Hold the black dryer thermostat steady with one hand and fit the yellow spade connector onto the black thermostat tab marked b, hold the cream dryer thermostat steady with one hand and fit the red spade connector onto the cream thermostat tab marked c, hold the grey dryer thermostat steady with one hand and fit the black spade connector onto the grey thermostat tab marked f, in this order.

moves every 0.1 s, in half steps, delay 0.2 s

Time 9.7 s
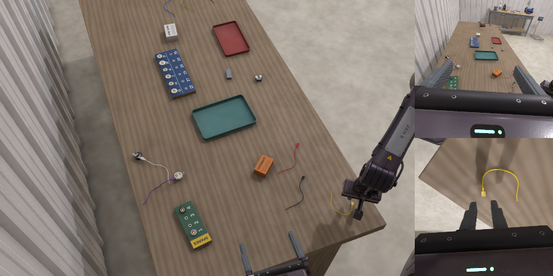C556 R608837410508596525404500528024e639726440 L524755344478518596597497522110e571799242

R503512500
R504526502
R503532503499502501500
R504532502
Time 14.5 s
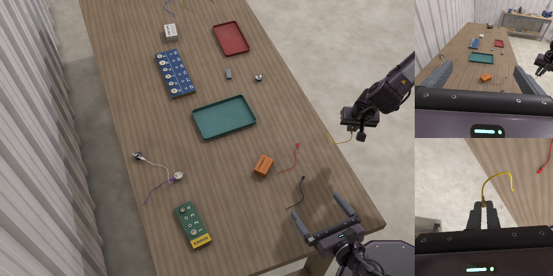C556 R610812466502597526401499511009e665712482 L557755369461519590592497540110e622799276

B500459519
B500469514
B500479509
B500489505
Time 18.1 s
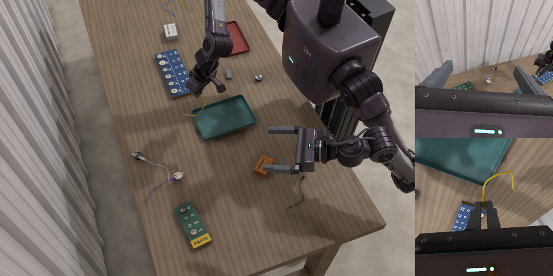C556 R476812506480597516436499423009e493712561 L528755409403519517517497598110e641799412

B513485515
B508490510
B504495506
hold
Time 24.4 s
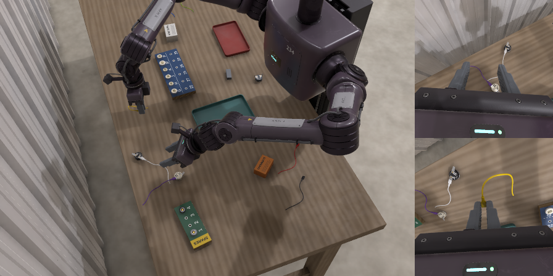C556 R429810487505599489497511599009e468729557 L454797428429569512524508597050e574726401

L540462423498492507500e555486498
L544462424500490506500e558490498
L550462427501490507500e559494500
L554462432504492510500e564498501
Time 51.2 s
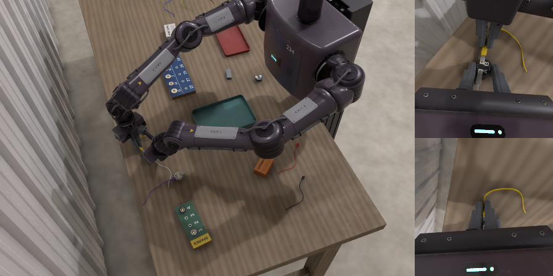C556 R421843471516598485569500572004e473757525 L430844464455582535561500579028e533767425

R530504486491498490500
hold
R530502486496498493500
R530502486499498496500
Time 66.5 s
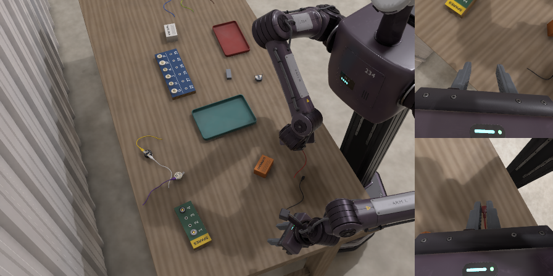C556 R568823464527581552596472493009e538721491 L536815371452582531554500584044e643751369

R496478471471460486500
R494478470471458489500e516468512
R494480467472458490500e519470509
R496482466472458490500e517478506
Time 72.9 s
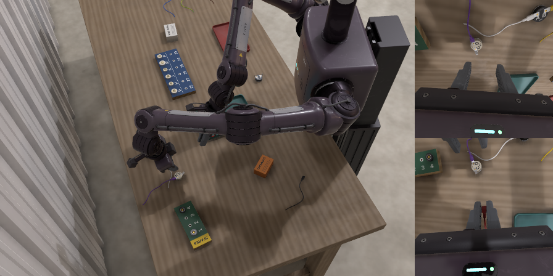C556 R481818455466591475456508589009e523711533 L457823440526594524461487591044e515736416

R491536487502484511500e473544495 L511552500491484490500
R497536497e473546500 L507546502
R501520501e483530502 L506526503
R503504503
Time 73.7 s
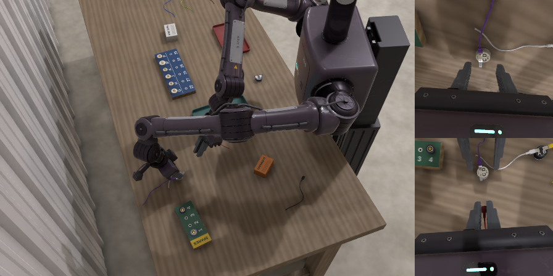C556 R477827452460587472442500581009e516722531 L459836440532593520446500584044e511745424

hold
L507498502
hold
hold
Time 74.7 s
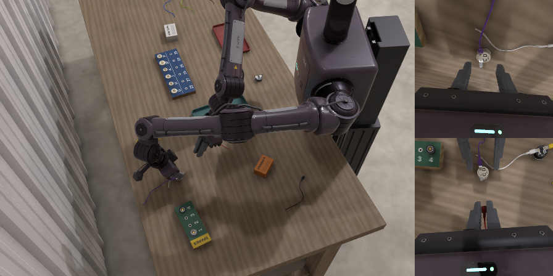C556 R477827451460587472442500581009e516722531 L459836440532593520446500584044e511745424

L504528502500500503500
L504522502
L504514502
hold
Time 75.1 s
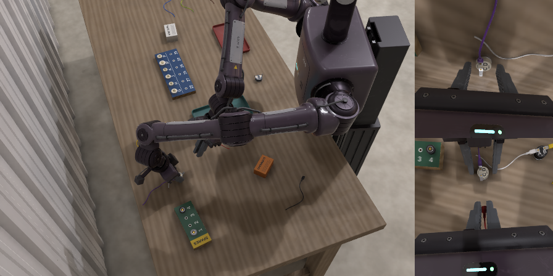C556 R477827451460587472442500581009e516722531 L459842439532593520446500584044e511749423

L506500503
hold
hold
hold
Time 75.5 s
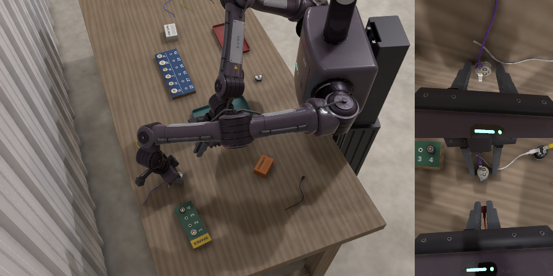C556 R477827451460587472442500581009e516722531 L459844439531593520446500584044e511751423

hold
L504498502500500500460
L504498502500500500460
L507500502500500500460
hold
L504498502500500500467
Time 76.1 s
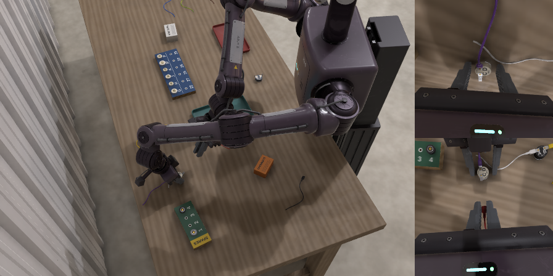C556 R477827451460587472442500581009e516722531 L459844439531593520446500584041e511751423

hold
hold
hold
hold
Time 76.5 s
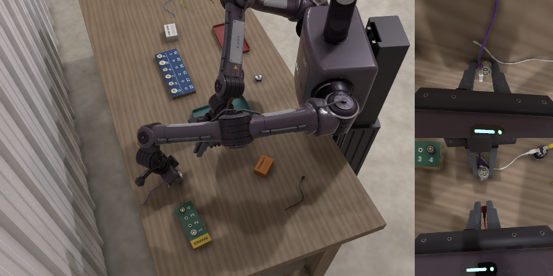C556 R477827451460587472442500581009e516722531 L459845439531593520447500585028e511751423

hold
hold
hold
L507496502
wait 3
R484512488501498501500e485534495
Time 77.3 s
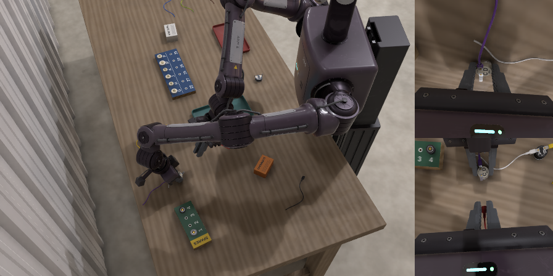C556 R477827451460587472442500581009e516722531 L459844439531593520447500584028e511750423

R466526474e475562488
R457538471e474578483
R457540471501500501500e480580481
R468532477e488566481
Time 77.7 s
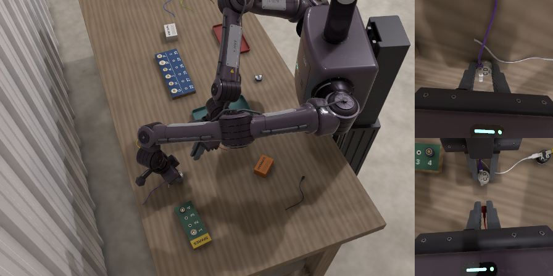C556 R473830448460587472441499581009e513729530 L459844439531593520447500584028e511750423

R482522486e492552488
R493510495
R499502501
hold
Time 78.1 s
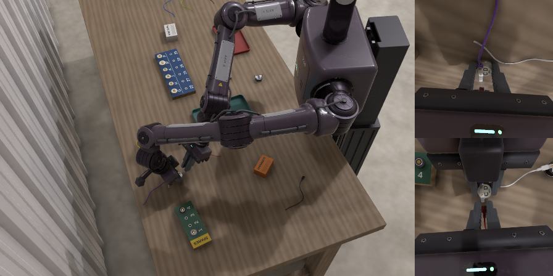C556 R466838443460588473441498581009e510743527 L459844439531593520447500585028e511750423

hold
R500500500499500496500
R500500497497498494500e494522503
R500500497e494524505
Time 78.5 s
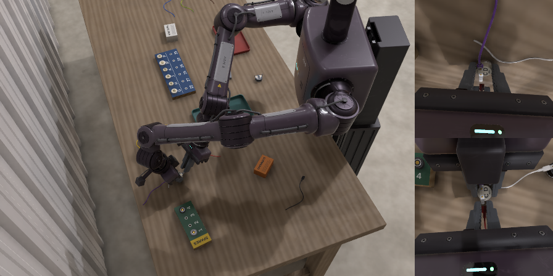C556 R465839443460587473441498581009e510744527 L459844439531593520447500584028e511750423

R500500500499500499500e496522501
R499500501e499514499
R499502501 L506500503
R497502500 L507500505
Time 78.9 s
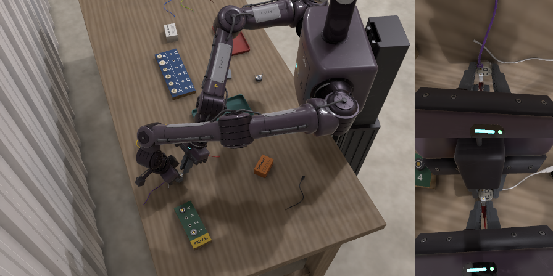C556 R465839442463588471440501580009e509747528 L459844439531593520447500585028e511750423

R494502500 L510500505
R494502500 L511500506500500497500
R492502500498502504500
R492504500 L512502508
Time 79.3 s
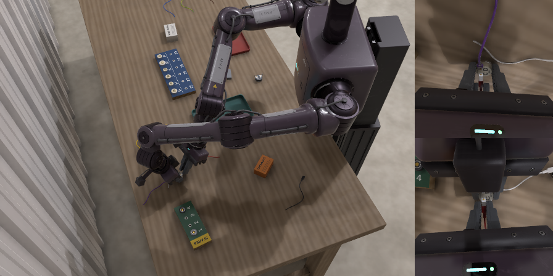C556 R464840442463589472440501580009e509748527 L459845439531593520446499584028e511750422

R489504500 L514502509503502497500
hold
hold
L514502509502500496500
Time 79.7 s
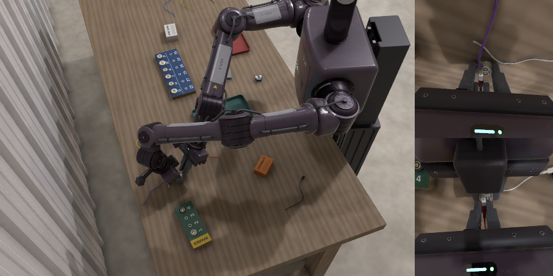C556 R464840441463588472440501580009e509748527 L459845439531593520447499585028e511751423

hold
hold
R493502501 L511500506
R496500501499500501500 L510500505500500497500
R499500501500500500500 L506500503500500500500
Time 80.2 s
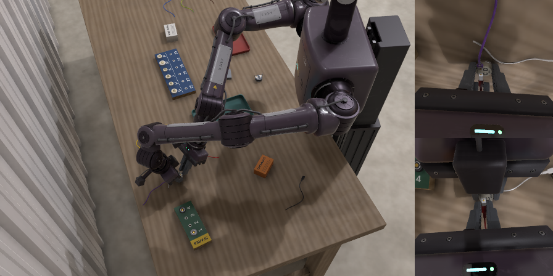C556 R464840441463588472440501580009e509748527 L459845439531593520447499585028e511751423

R501498501 L504500502500500500500
hold
hold
R503498503500500500510
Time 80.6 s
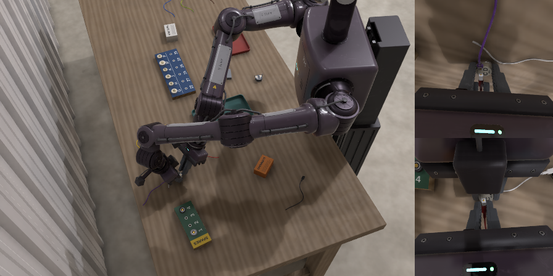C556 R464840441463589472440501580009e509748527 L459845439531593520447500585028e511751424

R503498503500500500506
hold
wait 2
R501498501
hold
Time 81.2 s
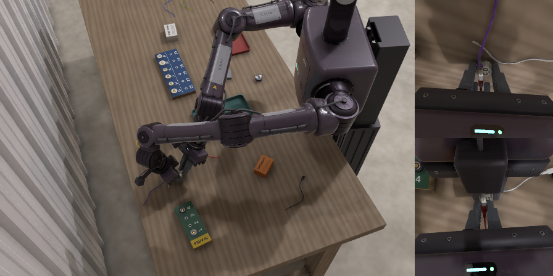C556 R464840441463588472440501580018e509748527 L459845440531593520447500585028e511751424

hold
R503498503
R510496508
R515494513
R516496515500500503500 L506500500499500501500
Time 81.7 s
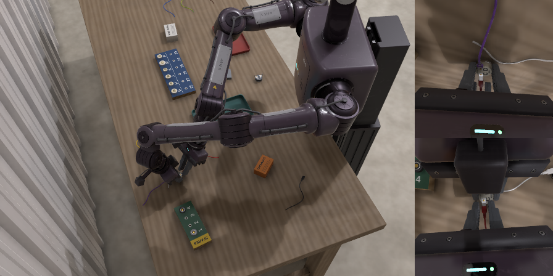C556 R464840441463589472440501580015e509748527 L459845440531593520447500585028e511751424

R518500514
R515506513501500501500
R512506510501500501500
R508504506
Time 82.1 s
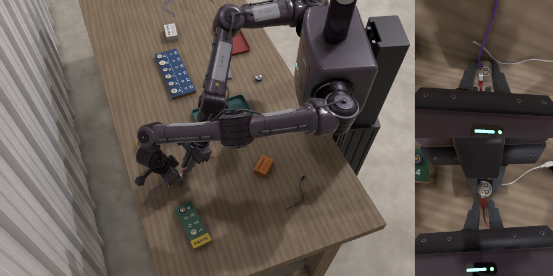C556 R467840444462588472440500580015e508747530 L459845439531593520447500585028e511751423

hold
hold
hold
R503500500496500501485
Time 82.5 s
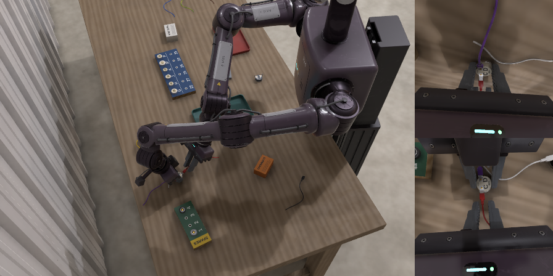C556 R468841445461588472440499580015e508747531 L459845439531593520447500585028e511751423

hold
hold
R501498501499500501500
hold
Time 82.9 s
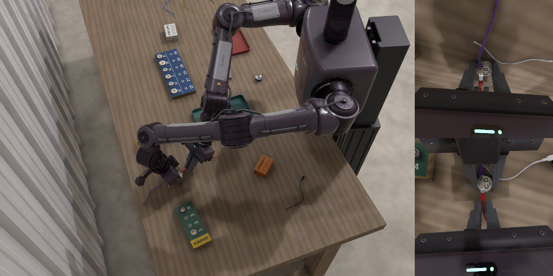C556 R468841445461587471440500580004e508747531 L459845439531593520447500585028e511751423

hold
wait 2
R500500500503502500500 L507500505500500500500
R499500501504504502500 L508502506
R496502501501504501500 L510502508501500499500
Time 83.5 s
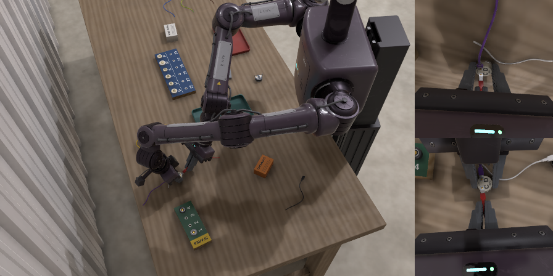C556 R468841445461587470440500580004e508747532 L459845439531593520447500585028e511751423

R493504501 L510504508
L511504509
R492506500
L511504509502502496500
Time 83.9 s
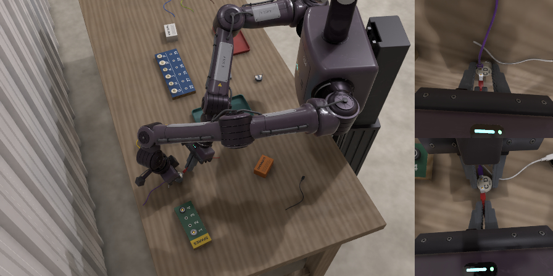C556 R469841445460587472442499581004e508748530 L459845439530593520447499585028e511751423

hold
hold
R490506501503502500500 L512504510
R489508500506502497500
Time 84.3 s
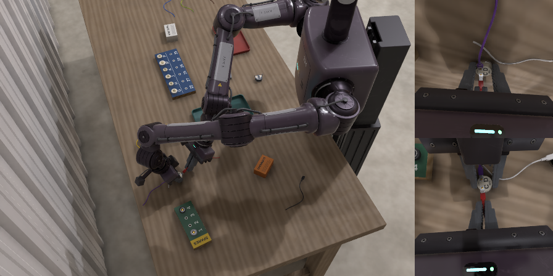C556 R468841445460587472442499581004e508748530 L459845439531593519447500585028e510751424

R485508498504502496500 L514504512
R485508498503500497500
R483508496 L514506512
R480510496497502506500 L515506513503500494500
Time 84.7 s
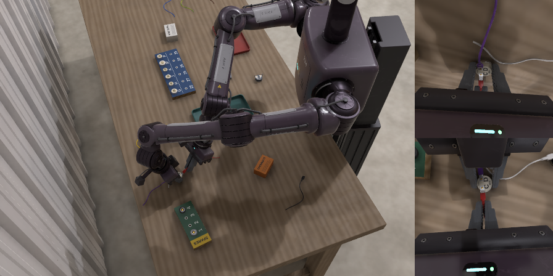C556 R468841444462589475442498581004e509748528 L459845439530593519447500585028e511751424

R482512498494502508500
R485510498494502508500
R486510499494502508500
R486508499494502508500
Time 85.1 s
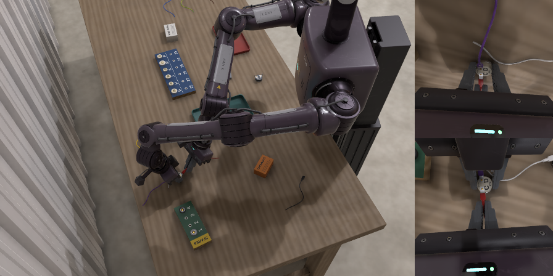C556 R468842444461589474441498581004e509748528 L459845439530593519447500585028e510751424

R486508499500502503500
R486506499503502497500
hold
R486506499500502500500
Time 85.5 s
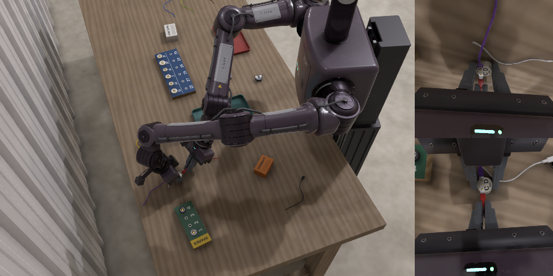C556 R468842444459587472441498581004e508749529 L459845439530593519447500585028e510751424

hold
hold
R486506499503502500500
R486504499506502497500
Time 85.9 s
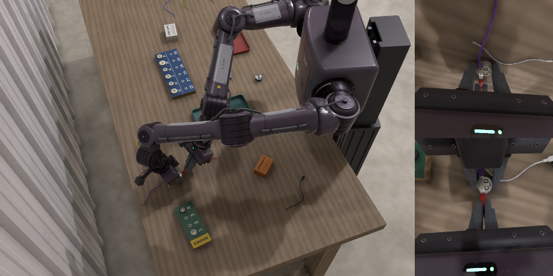C556 R468842444461588473441498581004e509749529 L459845439531593519447500585028e510751424

R485504498507502496500e505522479
R486504499504502496500e502526485
R487504498501502499500
R486504499500502500500
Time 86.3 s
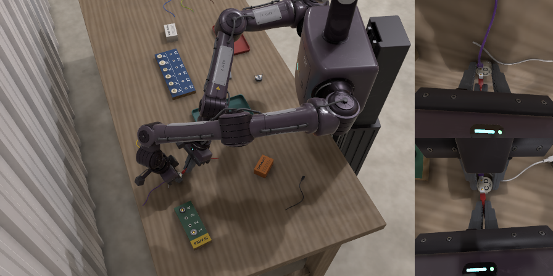C556 R467842444464590477441497581004e509750526 L459845439531593519447500585028e510751424

R486504499500502500500
R486506499
R485506498498502504500
R486506499497502506500
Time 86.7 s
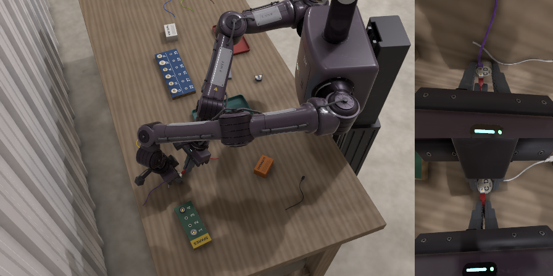C556 R467842444467592479441497581004e510751525 L459845439531593519447500585028e510751424

R486506499497502506500
hold
hold
R492504500 L514504509502500496500
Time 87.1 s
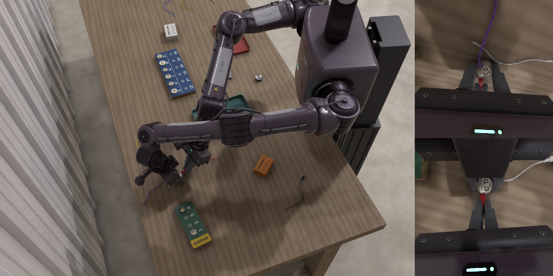C556 R467842444466591478441497581004e509751526 L459845439530593519447500585028e510751424

R494502500499500501500 L510502508500500497500
R499500501500500500500 L507500505
R501498501500500500500 L506500503500500500500
R504498502500500500500 L506500500499500501500
R507496502 L504502499
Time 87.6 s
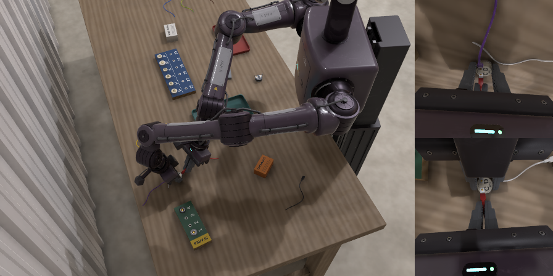C556 R467842444466591478441497581004e509751526 L459845439531593519447500585028e510751424

L503502497499500501500
L503502497
hold
hold
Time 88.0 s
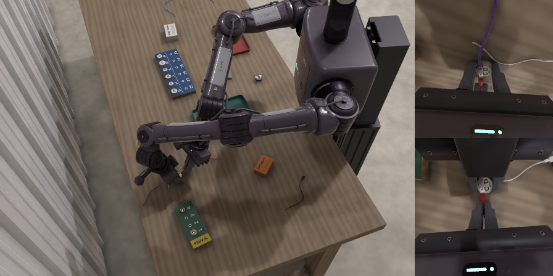C556 R467842444466591478441497581004e509751526 L459845439531593519448500585028e510750424

L504500502
R503498503 L506500503
L506500503500500500500
hold
hold
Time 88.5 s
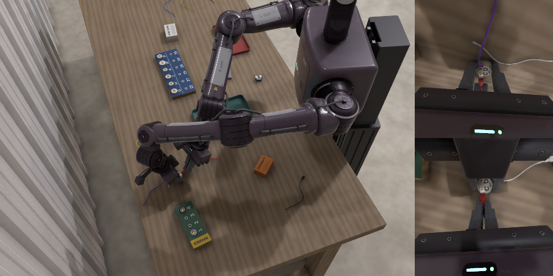C556 R467842444466591478441497581004e509751526 L459845439530593518448500585028e511750423

R501500501500500500520 L506500503500500500516
hold
hold
hold
R503498503
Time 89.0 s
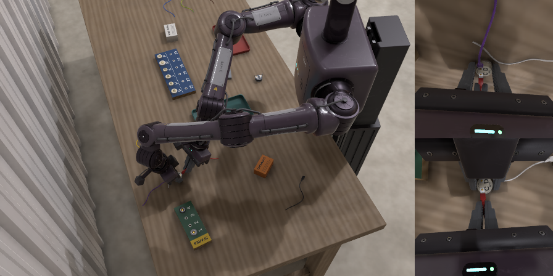C556 R467842444466591478441497581004e509751526 L459845439531593519448500585038e511750423

R503498503
hold
hold
R503496503 L504496502
R508486506 L501490499
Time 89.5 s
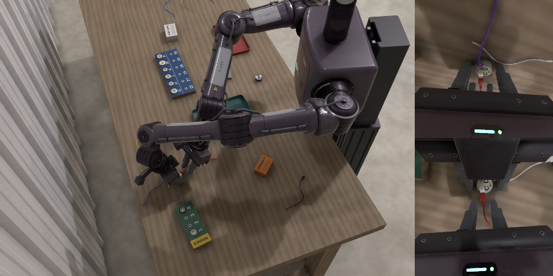C556 R467842444466591478441497581024e509751526 L459845439531593519448500585044e511750423

R514472509 L499482499
R518454514 L497474497
R525444518 L495468494
R530434521 L492462494
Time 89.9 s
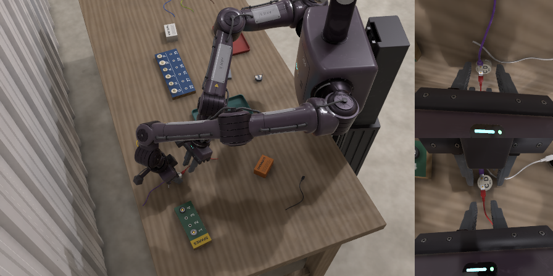C556 R469838445466591478441497581024e509749527 L458842439531593519448500585044e510750424

R534430523 L493460495
R533436524500500500500 L499474499
R529448520
R516470512 L506500500500498500500
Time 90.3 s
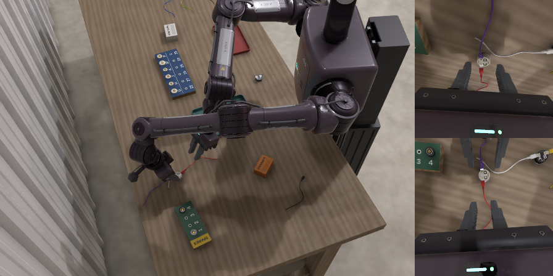C556 R475824449466591478441497581024e508740534 L455835437531593519448500585044e510747428

R507490505
hold
hold
hold
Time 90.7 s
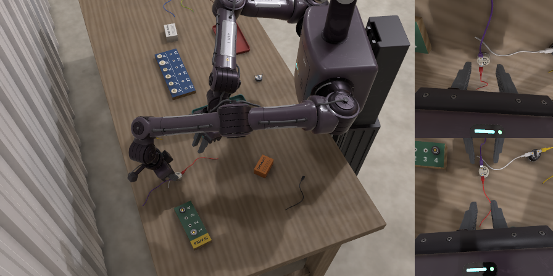C556 R478818451466591478441497581024e509736538 L455834437531593519447500585044e510747428

hold
L507498502
R503498503
L507498502
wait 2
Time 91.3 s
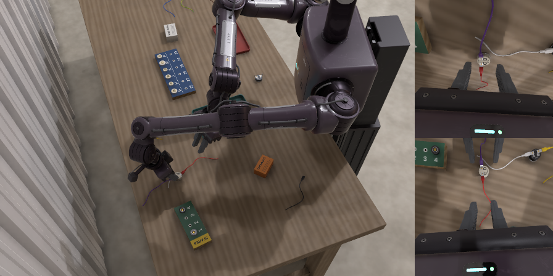C556 R478818451466591478441497581024e509736538 L455834437530593519447500585044e510747428

R506486519500508492500 L514476503
R507476537504516483500 L521450502499498501500e512454475
R507476561504516483500 L526432495499496501500e520440465
R508482580504514483500e500478554 L530424489500496500500e524438470
